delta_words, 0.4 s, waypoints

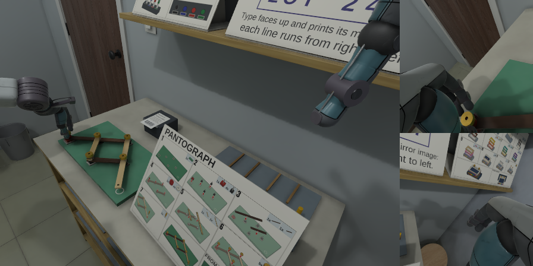R 192 87 173, 0 100 -1, 100 0 7, 119, tips 21 -14 152, 30 130 154, 6 130 155. L -521 541 732, 2 100 0, 39 0 -92, 27, tips 21 -34 153, 34 -82 154, 9 -82 154. Base. Camera 609, 3 58 81, 100 -6 0

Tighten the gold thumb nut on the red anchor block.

R right 0 tipaway 0t500500500 L right 0 ccw 10 tipleft 1 open 1t500499500i500501500m500500500 B500500500
